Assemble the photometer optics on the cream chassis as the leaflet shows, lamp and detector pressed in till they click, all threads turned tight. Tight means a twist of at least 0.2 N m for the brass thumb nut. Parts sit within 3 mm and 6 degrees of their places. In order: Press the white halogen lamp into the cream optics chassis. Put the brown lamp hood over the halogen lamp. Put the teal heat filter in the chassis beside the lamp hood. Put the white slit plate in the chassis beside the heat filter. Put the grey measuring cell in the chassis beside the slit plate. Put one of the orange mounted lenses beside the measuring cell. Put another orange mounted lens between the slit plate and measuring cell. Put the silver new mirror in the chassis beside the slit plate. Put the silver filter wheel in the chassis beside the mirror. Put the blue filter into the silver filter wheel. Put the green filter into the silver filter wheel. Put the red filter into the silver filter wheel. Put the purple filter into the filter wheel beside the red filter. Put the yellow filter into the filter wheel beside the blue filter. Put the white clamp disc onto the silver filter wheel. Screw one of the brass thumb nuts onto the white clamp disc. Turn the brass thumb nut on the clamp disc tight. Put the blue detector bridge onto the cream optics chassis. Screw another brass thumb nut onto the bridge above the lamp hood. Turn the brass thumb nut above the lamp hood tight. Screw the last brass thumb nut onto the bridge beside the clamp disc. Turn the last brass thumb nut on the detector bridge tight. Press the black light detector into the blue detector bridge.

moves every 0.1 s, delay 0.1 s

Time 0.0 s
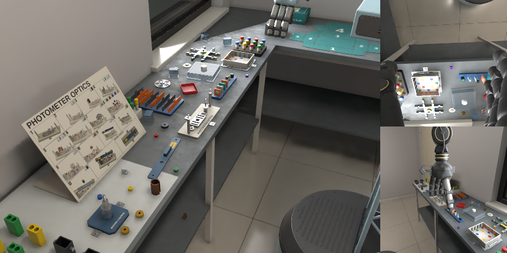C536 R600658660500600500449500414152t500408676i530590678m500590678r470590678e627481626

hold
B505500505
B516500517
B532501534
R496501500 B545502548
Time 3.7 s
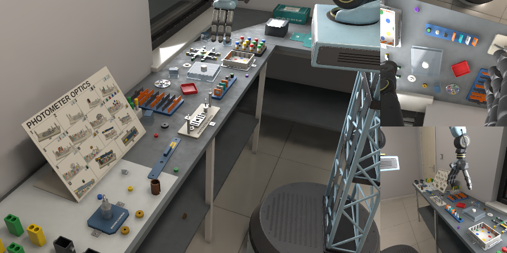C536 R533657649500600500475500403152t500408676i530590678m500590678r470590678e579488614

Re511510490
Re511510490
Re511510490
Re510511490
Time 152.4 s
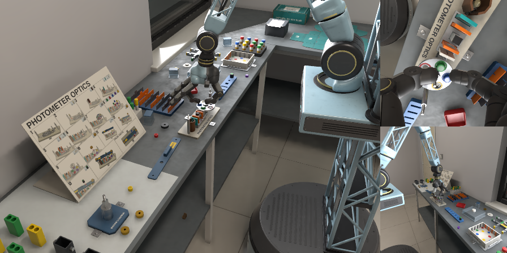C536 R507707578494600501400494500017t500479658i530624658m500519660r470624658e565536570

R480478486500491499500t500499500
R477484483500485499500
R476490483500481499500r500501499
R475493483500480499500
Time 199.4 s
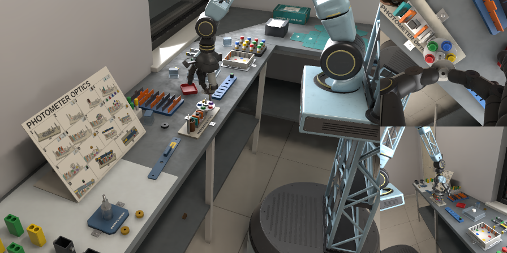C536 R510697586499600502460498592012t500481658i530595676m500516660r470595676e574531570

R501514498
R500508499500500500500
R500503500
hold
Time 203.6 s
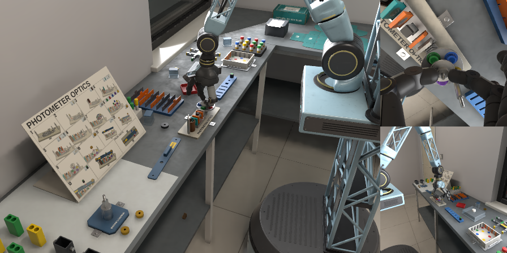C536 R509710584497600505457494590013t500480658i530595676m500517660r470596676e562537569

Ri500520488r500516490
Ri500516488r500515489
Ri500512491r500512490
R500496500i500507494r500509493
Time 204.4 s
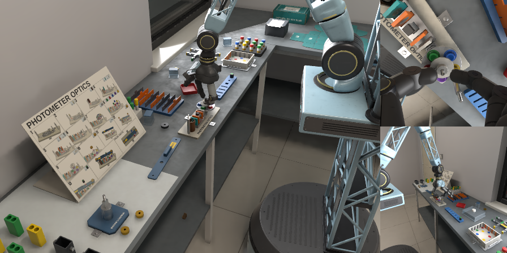C536 R509706585497600505456494590019t500478658i530624658m500520660r470625657e565535569

R491479526500488500500
R490483534500484500500
R488488538499482499500
R487492540499481499500
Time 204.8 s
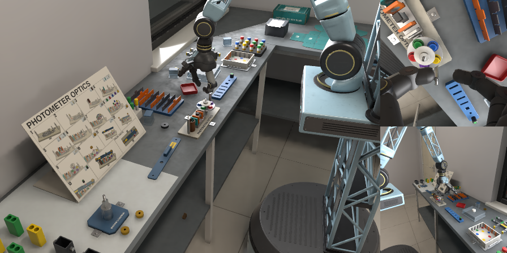C536 R506698595496600505442494582028t500474658i530624657m500525660r470625657e572533574

R486496541499480500500e503509534
R487498541500480500500e503511534
R488500541500480500500
R487500540500480500500
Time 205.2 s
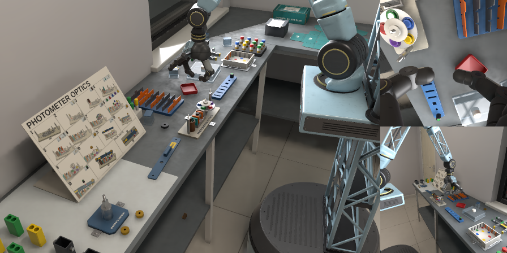C536 R501695612496600503421495562028t500473658i530624657m500525660r470625657e573537588

R487500540500481500500
R487500541500481500500
R486500541500480500500
R487500541500480500500
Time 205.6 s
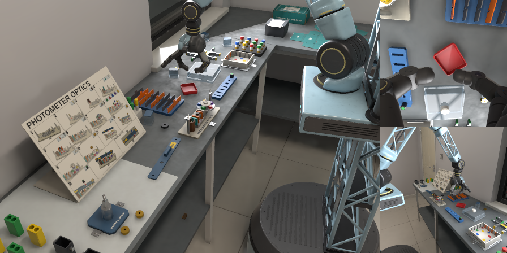C536 R495695629496600501407496536028t500473658i530624657m500525660r470625657e574543601

R487500540500481500500
R487500540500481500500
R486500541501480500500
R486501541501480500500
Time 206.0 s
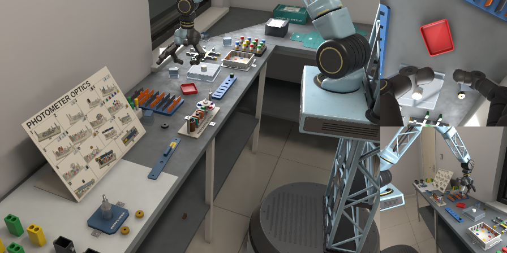C536 R489695646497600499400497508028t500473658i530624657m500525660r470625657e574551614

R487500541501480500500
R487500540500481500500
R487500541500481500500
R486502540501480500500e498529527
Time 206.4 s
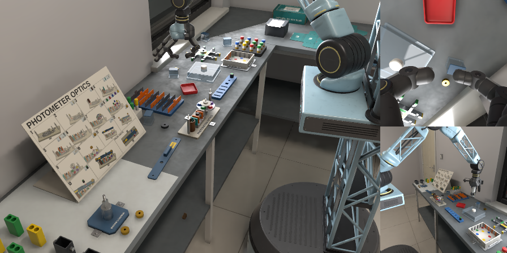C536 R484695664497600499402497478028t500473658i530624657m500525660r470625657e573561626

R487504540501480500500
R488509536501482500500
R489516531501485500500
R492522523501488500500
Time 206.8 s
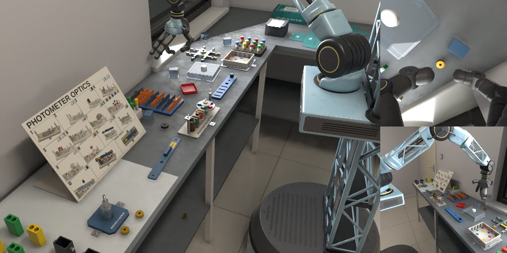C536 R478697680498600498413498452028t500473658i530625657m500525660r470625657e572574636

R495525515501492500500
R497522507501495500500
R498518502
R500510501
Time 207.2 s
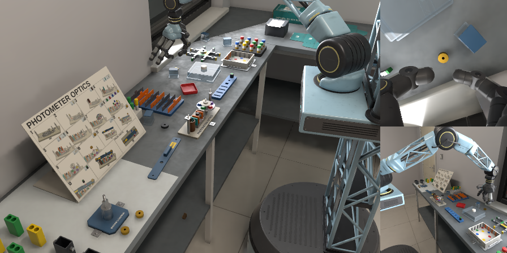C536 R476707687499600498420498440028t500473658i530625657m500525660r470625657e568584641

hold
hold
R500500500
hold
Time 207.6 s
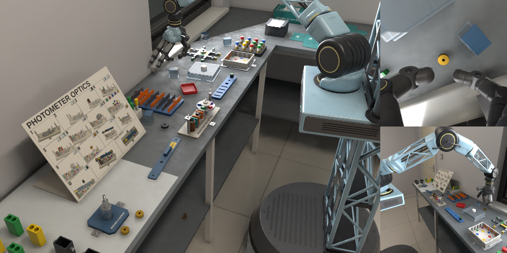C536 R476709688499600499420498440028t500473658i530625657m500525660r470625657e567585642

R500505500
R500510499
R499518499500501501500
R499522499
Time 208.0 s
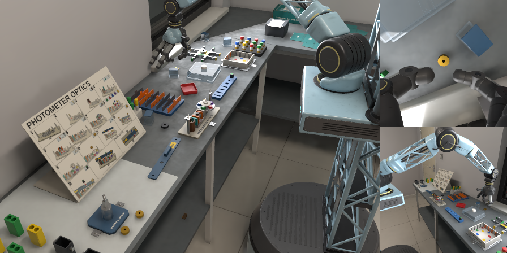C536 R476711688499600499420498440028t500473658i530625657m500525660r470625657e567586642

R500521499
R500518499
R500514500
R500510500
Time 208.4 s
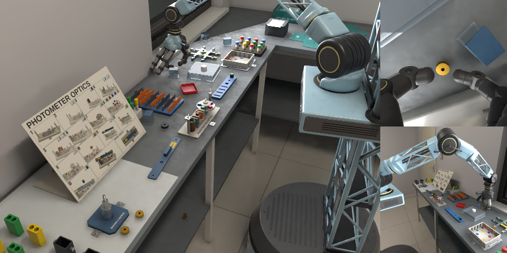C536 R476720687498600499419498441028t500473658i530625657m500525660r470625657e565591644

R500506500
hold
hold
Rt500503500m500499500
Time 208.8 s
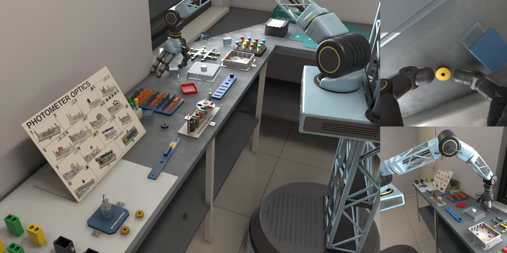C536 R476723687498600499419498441028t500473658i530625657m500525660r470625657e565592644

Rt500506500m500496500
Rt500507500m500495500
Rt500504500m500495500
Rt500498500m500498500
Rt500500499i500499501m500496498r500498501
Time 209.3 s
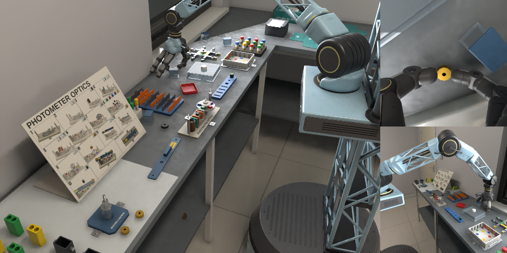C536 R476723687498600499419498441020t500478658i530625657m500521661r470625657e565592644

Rt500501498i500495504m500495497r500494505
R500497500t500503498i500494505m500495497r500493506
R500492500i500493505m500496498
R500485500t500503499i500494505m500497499r500494505
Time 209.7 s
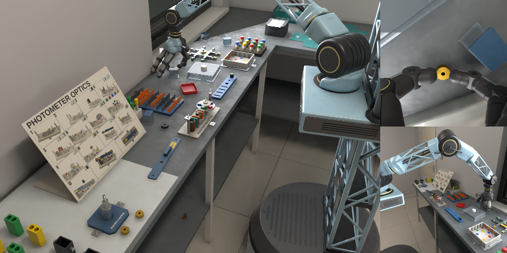C536 R476722687498600499419498441018t500478657i530620661m500519659r470619662e565592644

R500478500i500495504m500496499r500492506
R500470499t500504498i500495504m500495498r500492505e508485497
R501464498499500500500t500505498i500492505m500494498r500493505
R503464494i500492505m500493497r500493504
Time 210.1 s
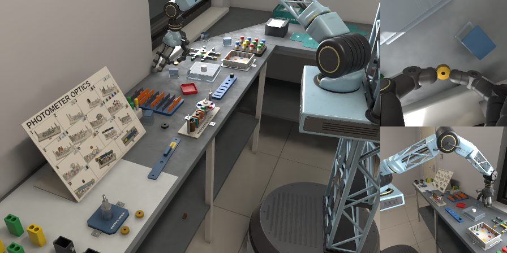C536 R476712687498600499420498441017t500478658i530613666m500519660r470610668e567587643

R505468487t500506498i500492505m500492497r500492505
R508473475500503499500t500506497i500493504m500490496
R511478464500508499500i500492504r500493504
R515483453500513500500i500492504
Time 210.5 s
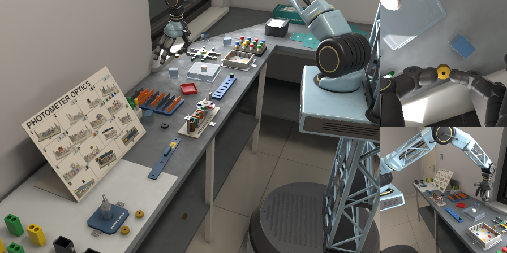C536 R478699680498600499418498443017t500479658i530604671m500519660r470602673e571577638

R519489446500517500500
R521494441499519499500i500495503r500497501
R520497439499520499500e506467468
R520499439499520499500r500497501
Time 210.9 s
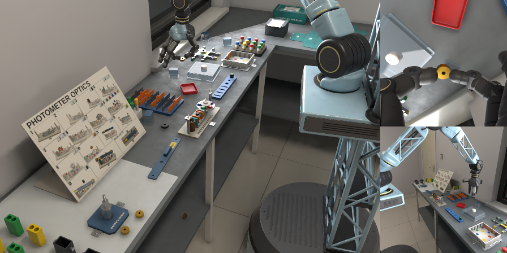C536 R486695656498600499406498466017t500479658i530597675m500519660r470597675e575560625

R521499440499520499500
R520499439499519499500
R521500440500519499500
R521500439499520499500
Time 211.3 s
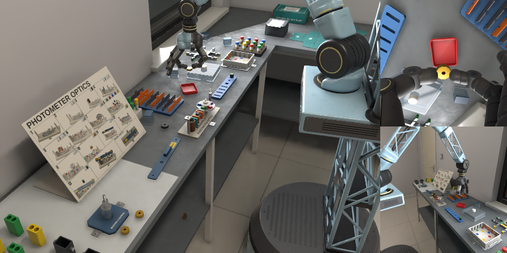C536 R494695631498600500400498494017t500479658i530595676m500519660r470596676e576547610

R521499439499520499500
R520499440499520499500
R519499442499519500500
R518501448500517500500
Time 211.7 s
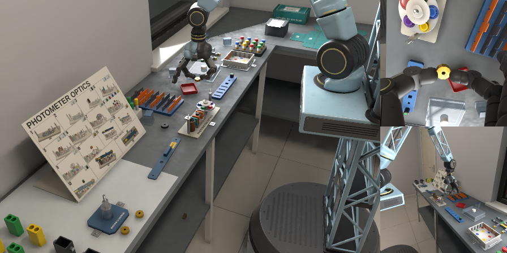C536 R503695605498600500403498524017t500479658i530595676m500519660r470595676e576537593

R516504454500514499500
R512508464499510499500
R508511475499506499500e494501494
R505513485
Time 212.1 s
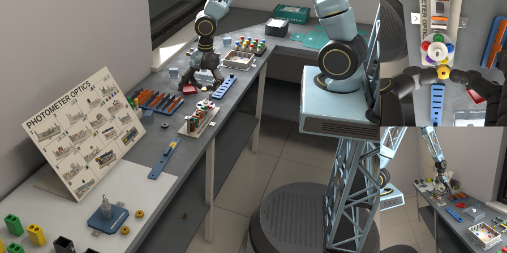C536 R509698588499600501409499541017t500479658i530595676m500519660r470595676e576533580

R503513492
R501510496499500500500
hold
hold
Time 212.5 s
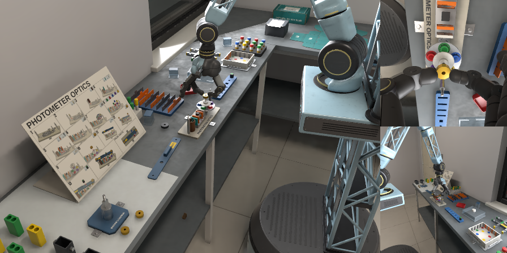C536 R510702584499600500409499542017t500479658i530595676m500519660r470595676e572535580

hold
R500500500501500502500
R500500499501500504500
R500499498501500505500
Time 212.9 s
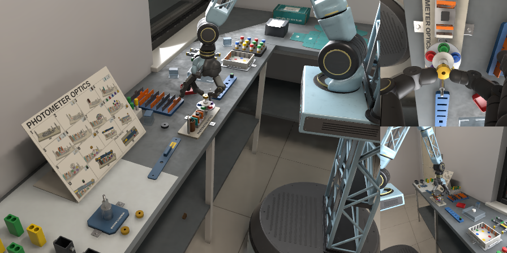C536 R510702584497600500410497542017t500479658i530595676m500519660r470595676e572535580

R500499499502500505500
hold
hold
hold
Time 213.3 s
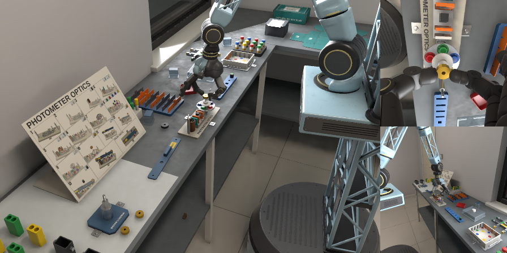C536 R510702584492600502410492542017t500479658i530595676m500519660r470595676e574533578

hold
R500500500
R500501501499500501500
R500503501
R500504500
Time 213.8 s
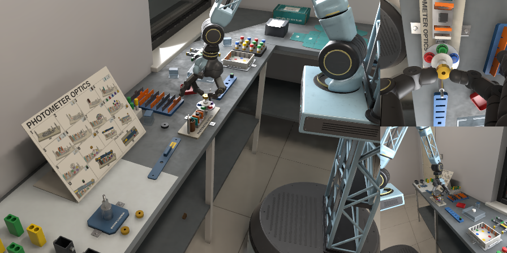C536 R510703584491600502410492542017t500479658i530595676m500519660r470595676e574533578

R500505500
R500505500
R500505500
R500505499
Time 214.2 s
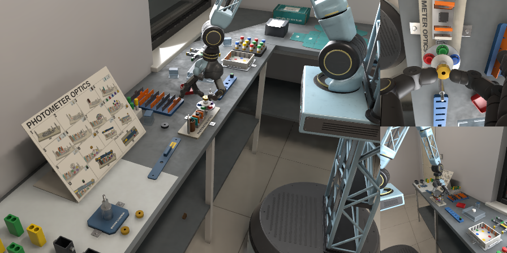C536 R510705584491600501410492542017t500479658i530595676m500519660r470595676e572534579

R500503500
R500499500
hold
hold
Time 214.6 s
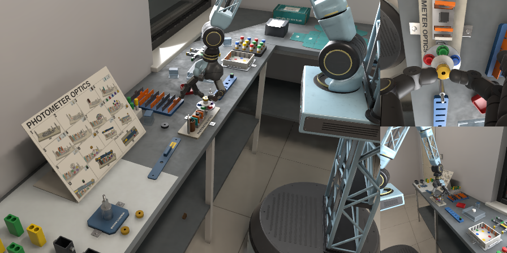C536 R510705584491600501410492542017t500479658i530595676m500519661r470595676e571535579

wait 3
Rt500504498m500493497
R499500500t500501499m500498499
Rt500499500m500501500
hold
Rt500499500m500502500
Rt500498500m500502500
Rt500495500m500504500
Rt500493500i500512494m500507500r500512494
Ri500519489r500517491
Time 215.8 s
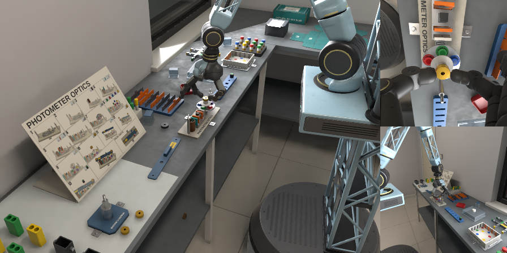C536 R510705584491600501410492542022t500476658i530595676m500521661r470595676e571535579

Ri500522486r500517490
Ri500516489r500516489
Ri500512491r500513490
R500501500500500499500r500509492
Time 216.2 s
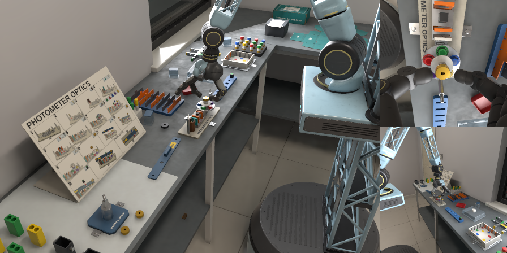C536 R510705584491600501410492542033t500471658i530617663m500527661r470615665e571535579

R500504500500500497500i500504497r500505496
R499507499499500495500
R498508499499500494500
R497507498499500495500
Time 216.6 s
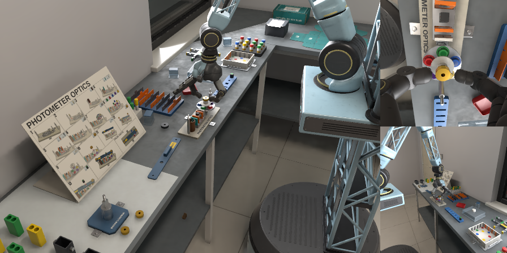C536 R510706584494600501410494542034t500470658i530624658m500527661r470624658e569536580

R494504490500500497500i500502498
R495502485
R502500486
R510499495i500503497
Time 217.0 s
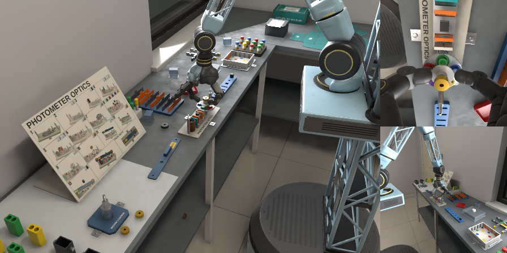C536 R508709580500600500409500542034t500470658i530623659m500527661r470624657e564539579

R511499508
R510500517
R514501520
R513500519m500498499
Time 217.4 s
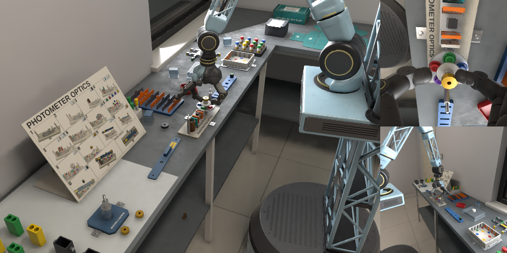C536 R512709582500600501409500542035t500470658i530623659m500529661r470624657e566538579

R491500518
R472500512m500496498
R477501497m500499499r500500499
R491499482t500501500
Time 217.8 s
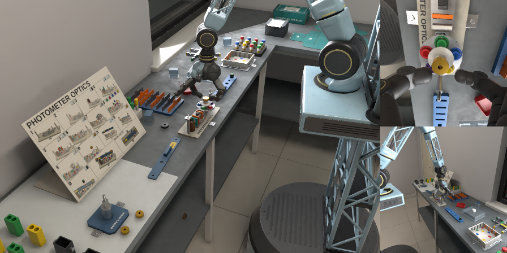C536 R509709589500600500409500542034t500470658i530622659m500527660r470624657e566539584

R485499476t500505499r500501499
R485501478m500500501
R508501482t500507498
R529500488t500506499
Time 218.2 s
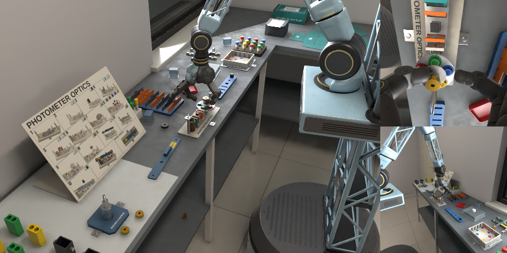C536 R504709581500600500409500542035t500468659i530622659m500527660r470625656e563540579

R523499503t500501500
R509499517
R511501523
R513500521t500499500m500498499
